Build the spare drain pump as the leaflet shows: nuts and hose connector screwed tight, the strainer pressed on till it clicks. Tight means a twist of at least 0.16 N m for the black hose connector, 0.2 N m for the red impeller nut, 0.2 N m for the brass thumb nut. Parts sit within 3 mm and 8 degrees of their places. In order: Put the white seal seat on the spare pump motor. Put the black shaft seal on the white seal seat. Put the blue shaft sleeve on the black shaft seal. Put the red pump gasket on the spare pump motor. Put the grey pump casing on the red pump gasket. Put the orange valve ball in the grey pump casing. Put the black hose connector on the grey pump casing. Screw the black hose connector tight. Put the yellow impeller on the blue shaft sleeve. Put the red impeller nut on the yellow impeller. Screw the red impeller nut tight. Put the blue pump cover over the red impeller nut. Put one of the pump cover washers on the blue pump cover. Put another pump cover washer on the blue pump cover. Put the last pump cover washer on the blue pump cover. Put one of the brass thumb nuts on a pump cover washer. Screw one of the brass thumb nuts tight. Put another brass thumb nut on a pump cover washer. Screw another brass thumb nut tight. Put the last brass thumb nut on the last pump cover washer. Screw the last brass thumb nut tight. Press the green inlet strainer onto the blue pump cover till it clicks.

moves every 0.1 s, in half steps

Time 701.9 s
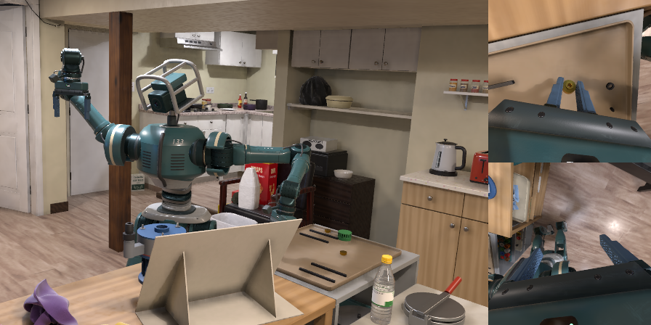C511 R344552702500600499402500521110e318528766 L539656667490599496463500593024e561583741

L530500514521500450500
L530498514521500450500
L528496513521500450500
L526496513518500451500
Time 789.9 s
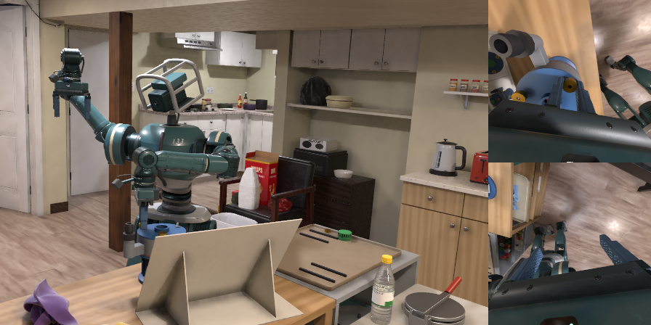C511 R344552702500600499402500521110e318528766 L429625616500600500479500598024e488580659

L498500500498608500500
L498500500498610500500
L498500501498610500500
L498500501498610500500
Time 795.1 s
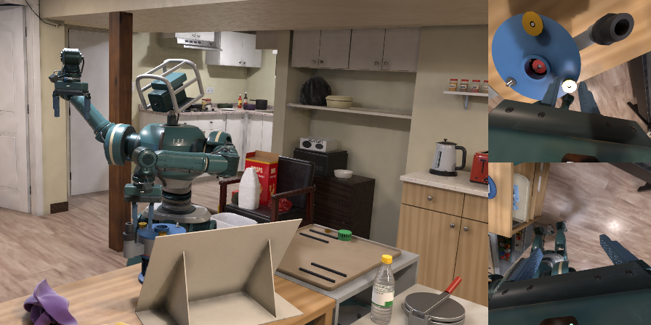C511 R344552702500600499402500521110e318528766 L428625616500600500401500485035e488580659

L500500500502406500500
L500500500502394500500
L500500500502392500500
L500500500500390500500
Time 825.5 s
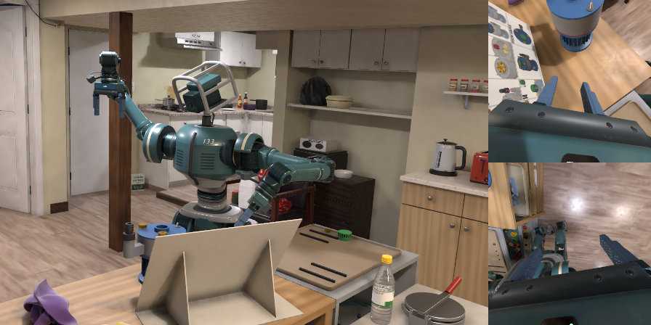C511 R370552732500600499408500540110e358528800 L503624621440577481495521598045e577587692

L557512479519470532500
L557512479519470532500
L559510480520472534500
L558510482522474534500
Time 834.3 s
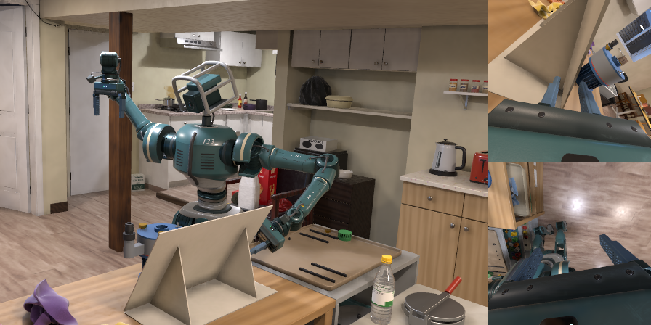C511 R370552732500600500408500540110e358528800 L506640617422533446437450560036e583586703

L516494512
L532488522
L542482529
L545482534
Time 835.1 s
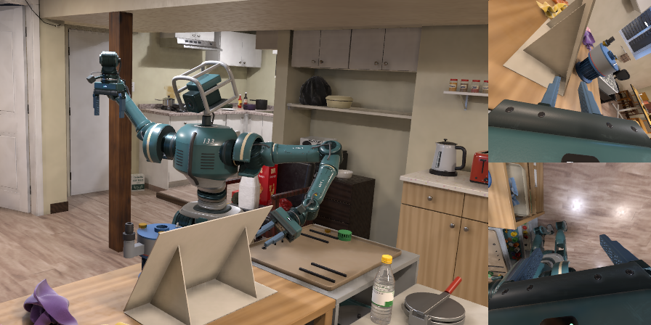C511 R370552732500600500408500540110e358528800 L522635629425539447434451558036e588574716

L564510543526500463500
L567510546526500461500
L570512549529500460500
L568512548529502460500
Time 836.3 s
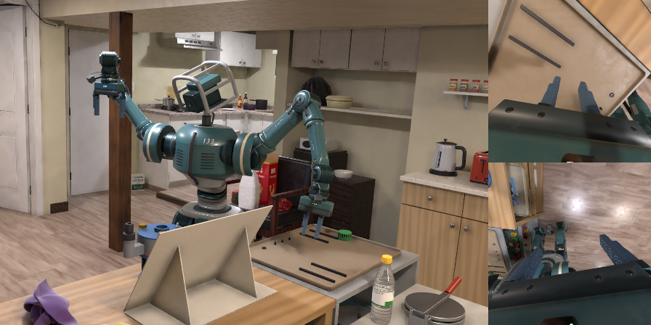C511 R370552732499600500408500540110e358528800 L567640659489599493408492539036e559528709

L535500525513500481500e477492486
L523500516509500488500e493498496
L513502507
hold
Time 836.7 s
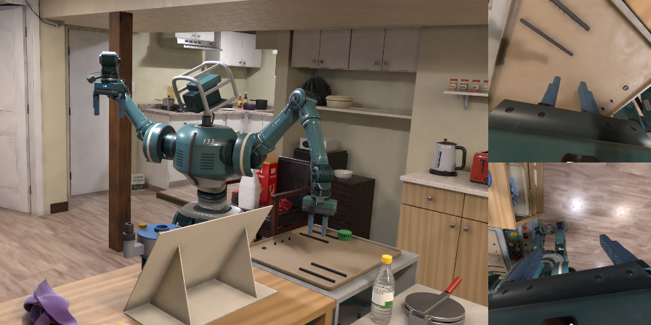C511 R370552732500600499408500540110e358528800 L572640663499600500408499539036e556526707

L500500500
hold
hold
hold
Le507502506
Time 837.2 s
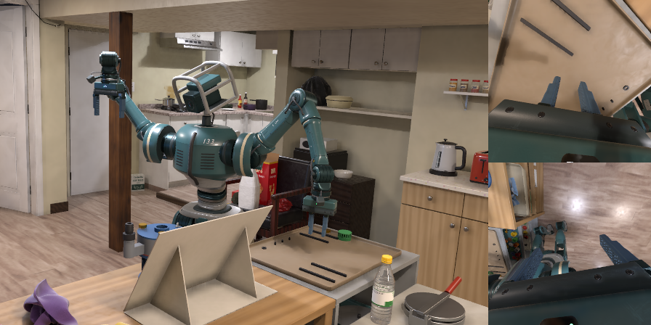C511 R370552732500600500408500540110e358528800 L572640663499600500408499539036e556526707

Le522508518
Le536514530
L498500500e541520533
Le543522533
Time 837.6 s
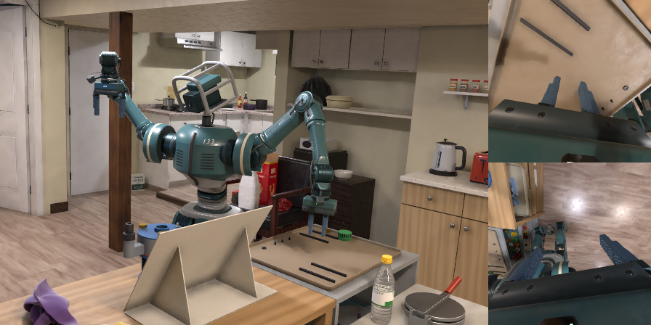C511 R370552732500600500408500540110e358528800 L572640663499600500408499539036e562529712

Le543526533
Le543530533
Le541536533
L500500498500502500500e541540533
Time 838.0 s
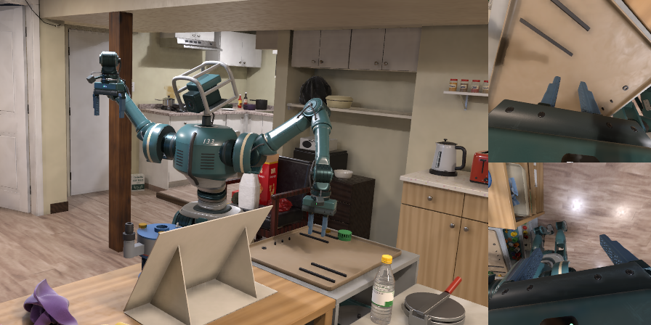C511 R370552732500600500408500540110e358528800 L572640663499600501408499539036e572536720

Le541544533
Le540546531
Le536548528
Le534550527
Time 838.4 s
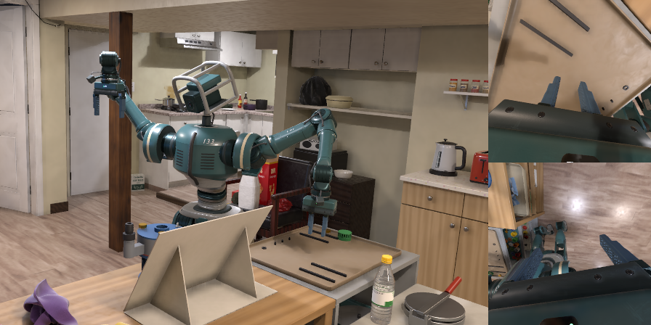C511 R370552732500600500408500540110e358528800 L572640663499600501408499539036e580546726

L500500500e531554524
Le528554521
Le524554520
L499498498e521552516
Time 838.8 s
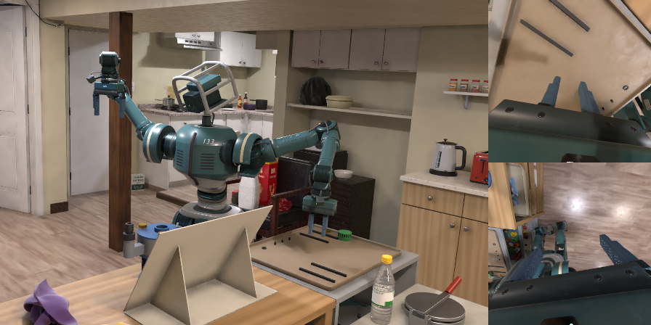C511 R370552732500600500408500540110e358528800 L572640663499600501408499539036e586557731

Le519554515
L500500500499500498500e516552516
Le514554512
L500500500e511552507
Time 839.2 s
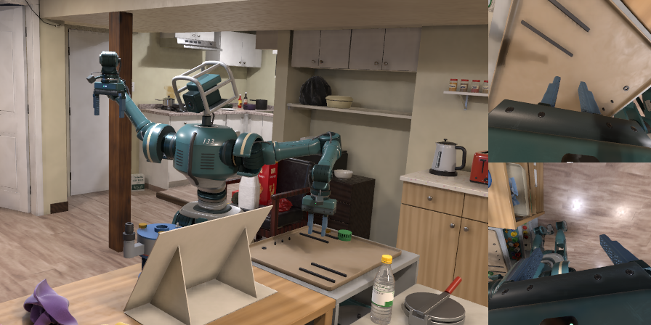C511 R370552732500600500408500540110e358528800 L572640663500600500408500539036e590569734

L500500498e509550506
Le507548506
hold
hold
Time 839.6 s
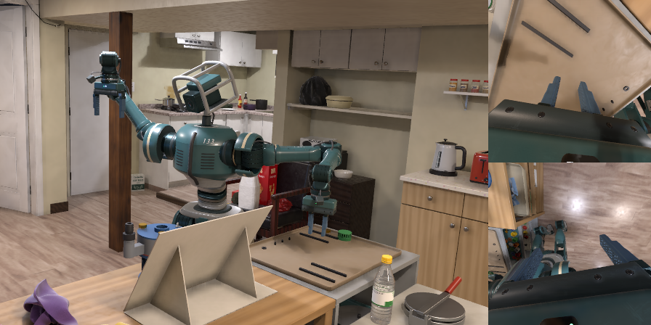C511 R370552732500600500408500540110e358528800 L572640663500600500408500539036e591578735

hold
L500498500
hold
L500500500
B502497505
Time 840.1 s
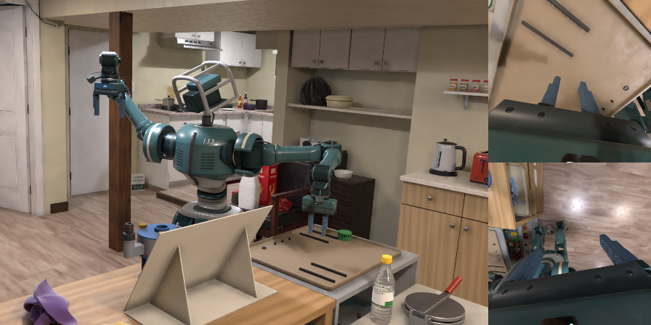C511 R370552732500600500408500540110e358528800 L572640663500600500408500539036e591577735

B506491515
B510485525
B513479534
B517475543
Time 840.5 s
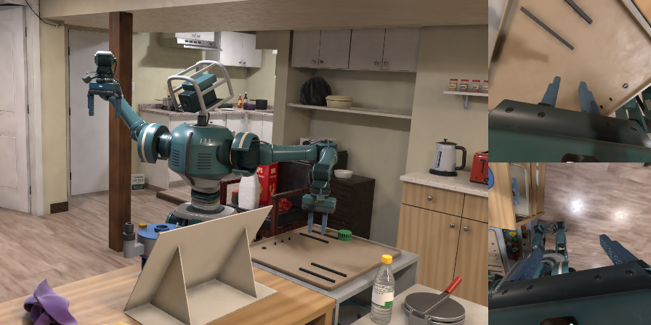C511 R366552724500600499406500534110e350528791 L573640669500600500405500533036e586577742

B520471550
B522468554
B523466557
B524466559
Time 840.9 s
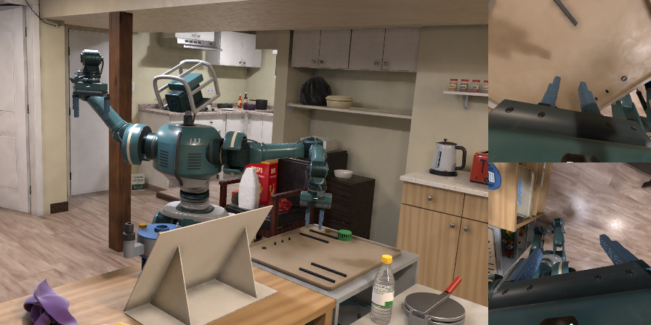C511 R359552706500600500402500519110e332528769 L571640684500600500401500517036e574577758

B524466559
B522468555
B520471551
B518474545
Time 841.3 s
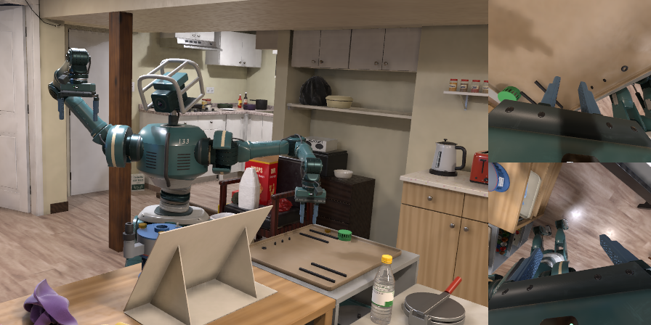C511 R355552685500600500400500502110e318528743 L568640699500600500400500500036e558577772

B515478537
B511483528
B507490518
B503496508
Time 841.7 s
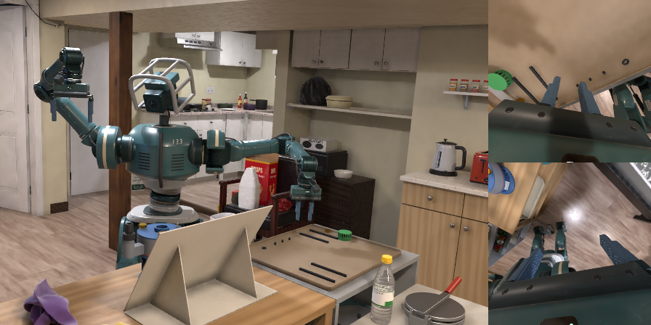C511 R354552673500600500400500493110e312528728 L565639706500600500400500491036e549577779

hold
hold
hold
hold
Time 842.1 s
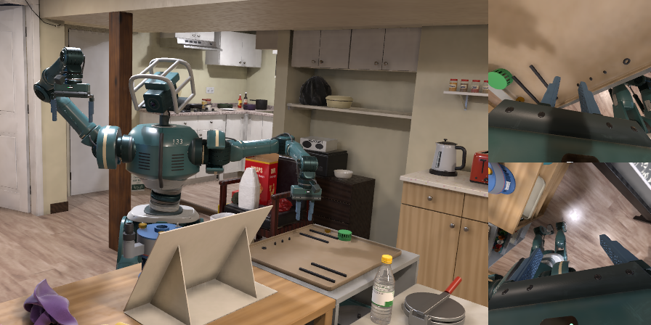C511 R355552673500600499400500493110e312528728 L566640706500600500400500491036e549577779

hold
hold
L508486510
L516472520500496500500
L524476529500478500500
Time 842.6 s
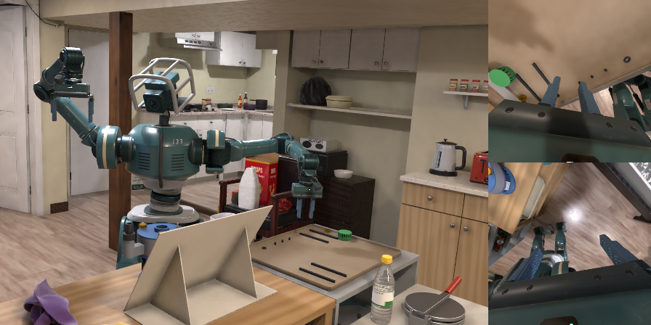C511 R355552673500600499400500493110e312528727 L567637708499600500400500490036e548577781

L525492531500456500500
L525502531500438500500
L525504531500430500500e489500518
L527508533500428500500e489502518
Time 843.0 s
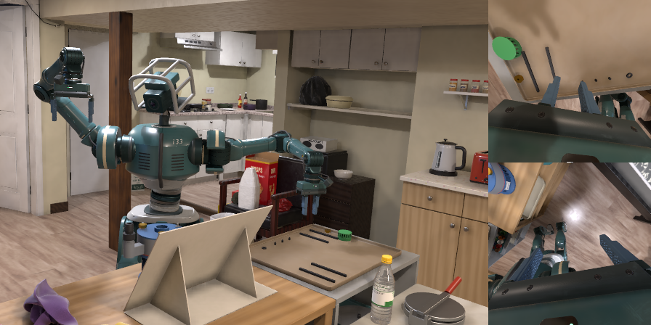C511 R355552673500600499400500493110e312528727 L572636715500600500413500451036e545576785

L528510536500426500500e490500516
L531514541500426500500
L535516542500426500500
L536516544500426500500
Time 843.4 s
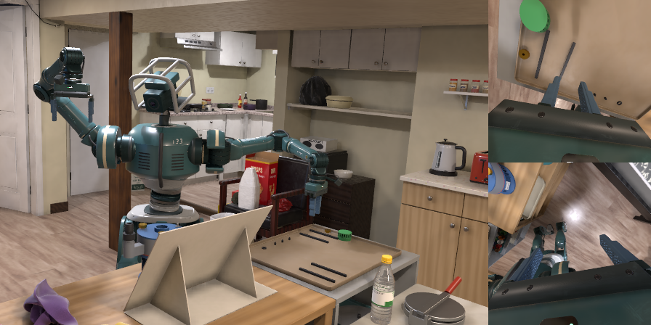C511 R355552673500600499400500493110e312528727 L579639724500600500452500412036e543575789

L534516544500426500500e491500512
L534516544500426500500e491500512
L534516544500428500500e494502509
L532516539500428500500e497502505
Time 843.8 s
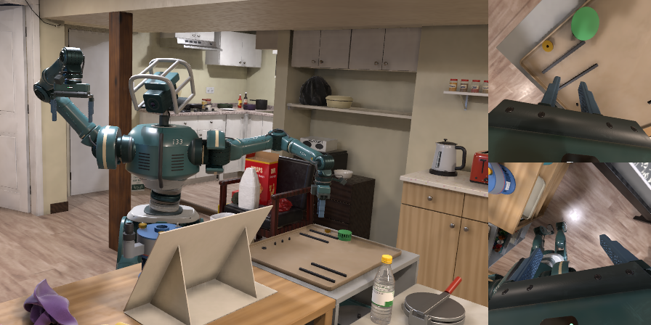C511 R355552673500600499400500493110e312528727 L586642733500600500504500400036e541575791

L528518536500426500500
L527516533500426500500
L525516531500428500500
L525518531500438500500e500506502
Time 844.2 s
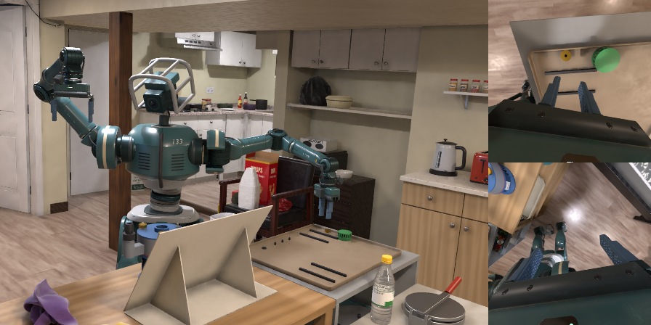C511 R355552673500600499400500493110e312528727 L592646740500600500556500417036e540574792

L527524533500452500500
L524534529500472500500
L517542521
L509542513
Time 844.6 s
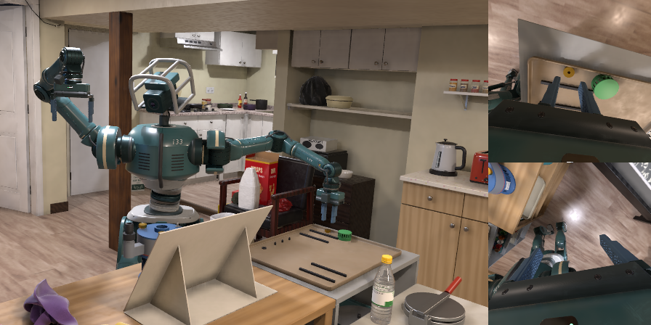C511 R355552673500600499400500493110e312528727 L597653746500600500574500432036e541576791

L503538505
L500528500
L500518498
L500510500
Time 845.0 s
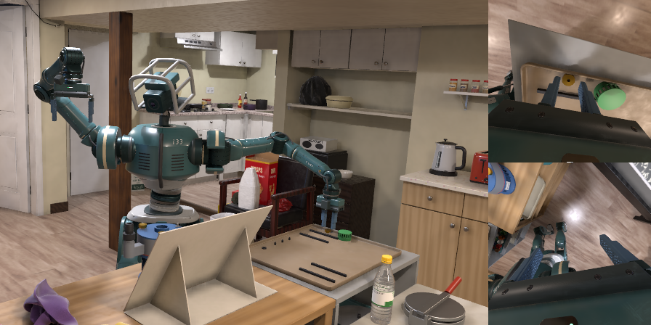C511 R355552673500600499400500493110e312528727 L597659747500600500573500432036e542578790

hold
hold
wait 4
L502498499
hold
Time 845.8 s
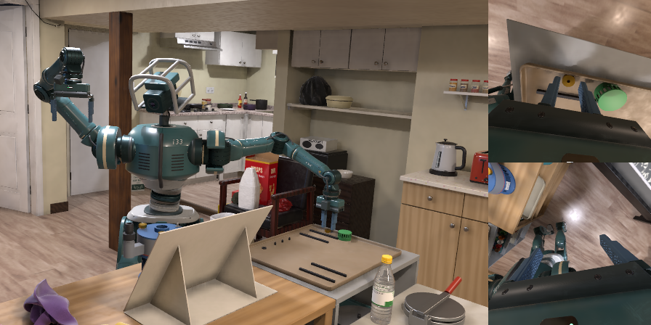C511 R355552673500600499400500493110e312528727 L598660747500600500573500432036e542578790

hold
hold
L498502500
L496506501
L496508501
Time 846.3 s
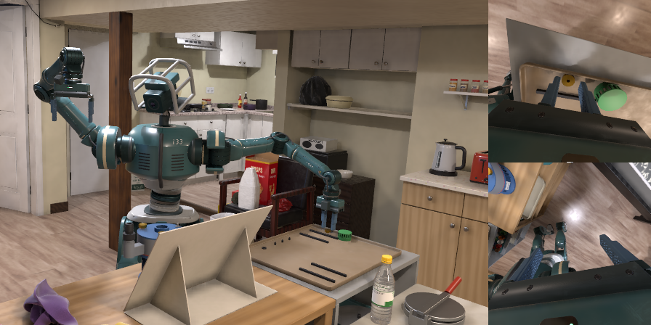C511 R355552673500600499400500493110e312528727 L597660747500600500573500432036e542578790

L498510501
L500510500
L500512500e502510499
L500512500
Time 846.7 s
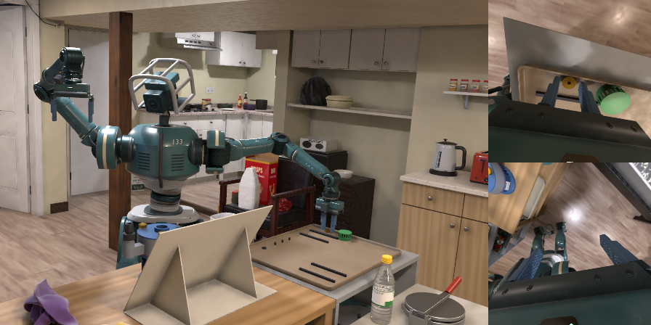C511 R355552673500600499400500493110e312528727 L597662747500600500573500432036e542579790

L500510500
L500510500
L500512500
L500512500
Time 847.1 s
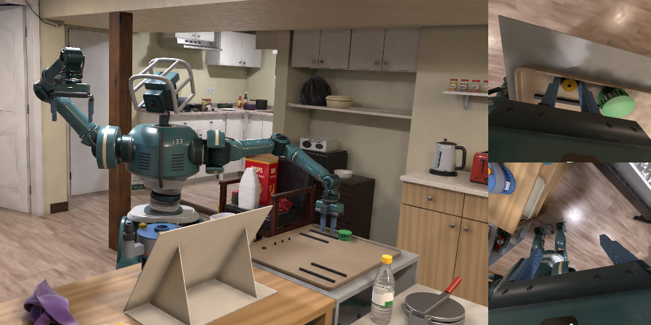C511 R355552673500600499400500493110e312528727 L597664747500600500573500432036e543579789

L500500500
hold
hold
hold
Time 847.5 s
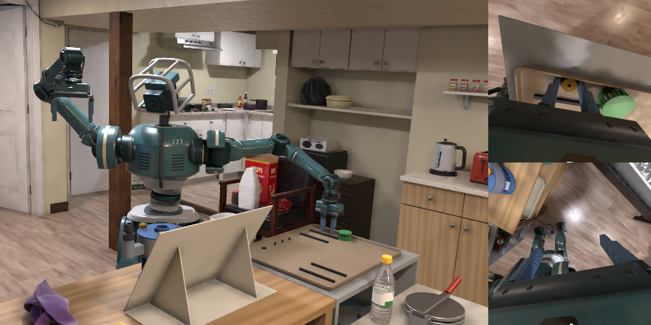C511 R355552673500600499400500493110e312528727 L597664747500600500573500432036e543579789

hold
hold
L502500500500500500483
hold
hold
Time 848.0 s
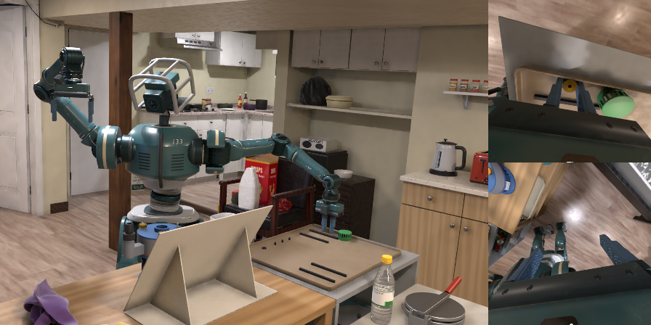C511 R355552673500600499400500493110e312528727 L597664747500600500573500432026e543579789

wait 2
L500500498500500500492
hold
L500500500
hold
L500498500
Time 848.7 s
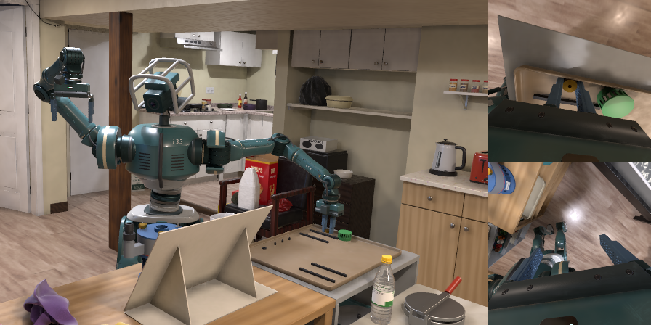C511 R355552673500600499400500493110e312528727 L597664747500600500573500432025e543579789

L496478499
L493454494
L474438479500502500500
L452430461500504502500e483478518
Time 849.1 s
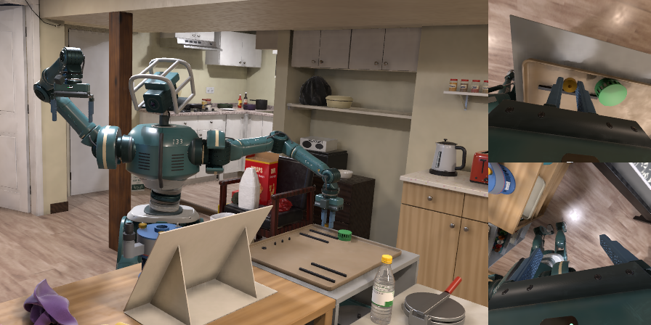C511 R355552673500600499400500493110e312528727 L595656745501600500573499431025e541576791

L435438447500508502500e486480513
L427452438500510500500e492484506
L420464433500512500500e498488500
L417470430500512502500e507494489
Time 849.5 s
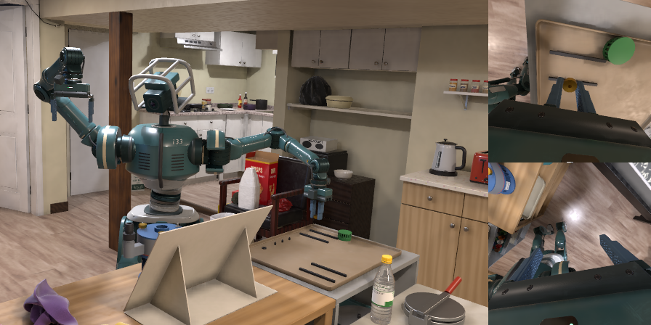C511 R355552673500600499400500493110e312528727 L580645732501600500568499427025e539572793

L417474430500512502500e513496483
L415474429500510502500e516498477
L416476432500510502500e522506468
L417476430500510502500
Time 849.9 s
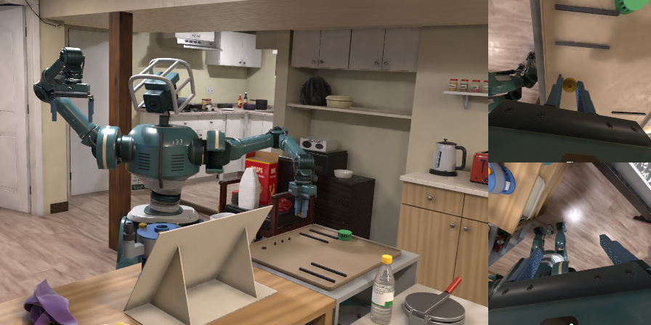C511 R355552673500600499400500493110e312528727 L562639717500600500562500421025e542572788

L417474430500510502500
L416476432502512500500
L420476433500520500500
L425478436500528502500
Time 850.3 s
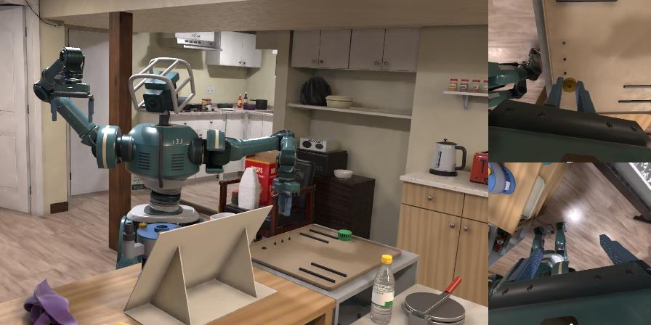C511 R355552673500600499400500493110e312528727 L544634702501600500553500415025e549574776

L427478438500536502500
L429480439500538500500
L425478436500538500500
L422476433500538500500
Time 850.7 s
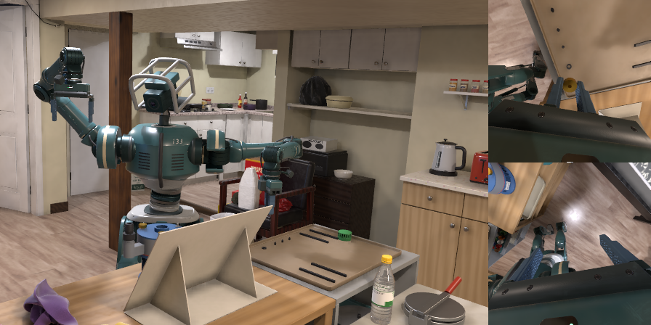C511 R355552673500600499400500493110e312528727 L528629688500600500529500404025e555579758

L420476433500538500500
L420476433500534502500
L419476430498530501500
L417474428498528500500e476518372
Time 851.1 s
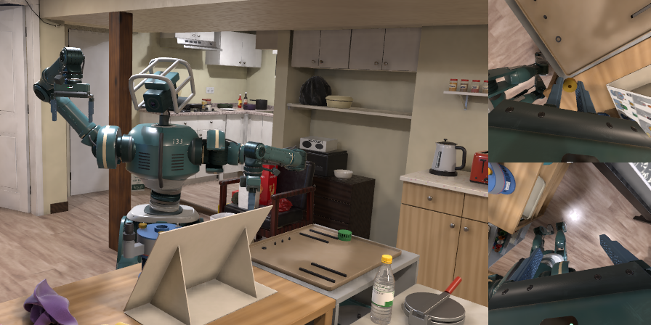C511 R355552673500600499400500493110e312528727 L511624673500600500503500400025e555587731

L417474430500524500500
L417474430500520500500e453496381
L419476430500516500500e452478397
Re499498498 L417476430500512502500e447456408
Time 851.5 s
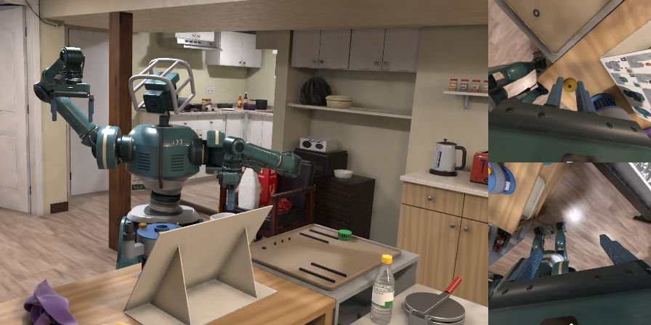C511 R355552673500600499400500493110e312528727 L493618658500600501487501401025e546586706

L417476430498508501500e440450417
L417476430e433456421
L417474430500498500500e427454428
L419476430500492500500
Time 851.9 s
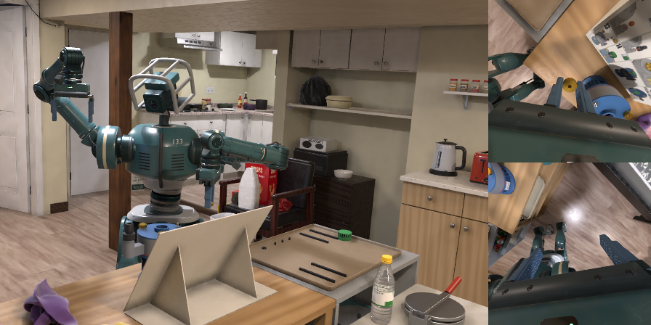C511 R355552673500600499400500493110e312528727 L475613643500600501484501401025e532576688

L426480434498480501500
L434484442498470501500
L443490449498464501500
L448496454500466502500
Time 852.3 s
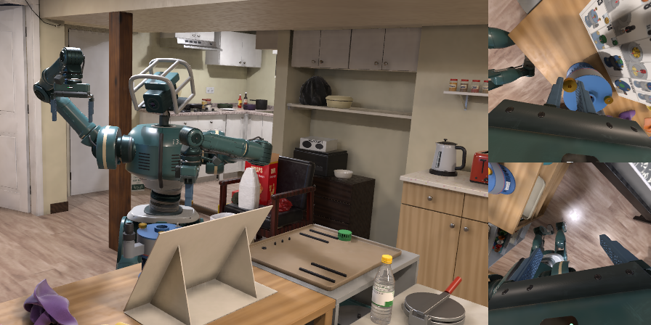C511 R355552673500600499400500493110e312528727 L460609630500600500504500400025e516572678

L459508465500474502500
L471518476500482500500
L486530488500488500500
L495538495
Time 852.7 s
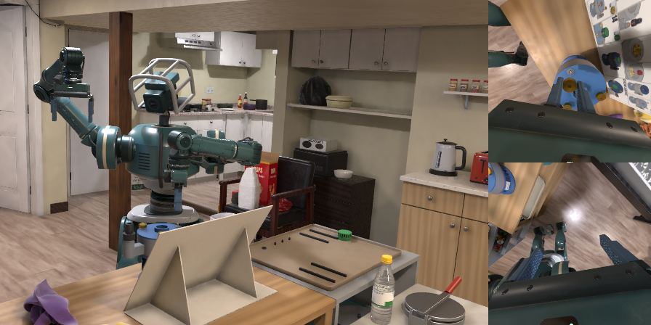C511 R355552673500600499400500493110e312528727 L454613625500600500519500402025e508572674

L500534498
L500524500
L501518502
L501514502
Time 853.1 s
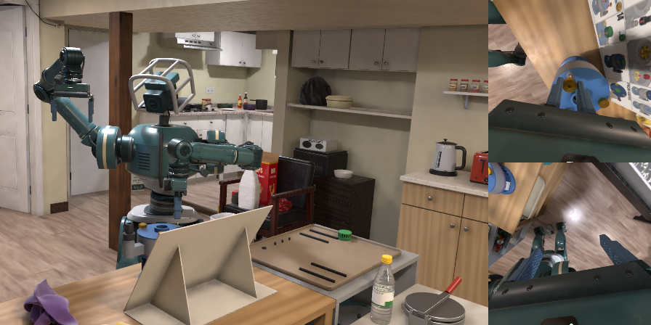C511 R355552673500600499400500493110e312528727 L454619624500600500519500402025e509575674

L500510500
hold
hold
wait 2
L500500500
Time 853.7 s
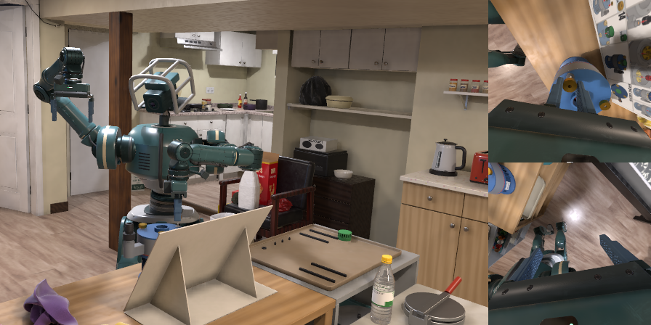C511 R355552673500600499400500493110e312528727 L454620624500600500519500402025e509576674

L502504499
L502506499
L502508499
L500510500
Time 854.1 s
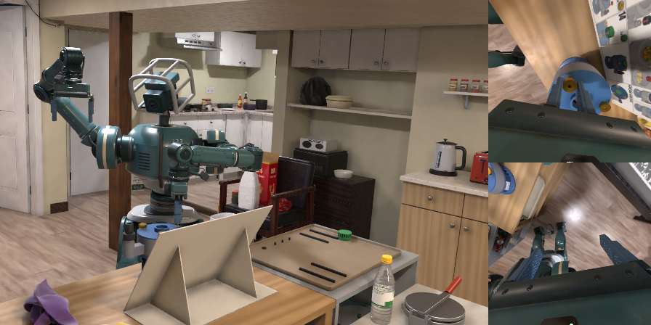C511 R355552673500600499400500493110e312528727 L454622624500600500519500402025e509577674

L500510500
L500510500
L500510500
L500510500
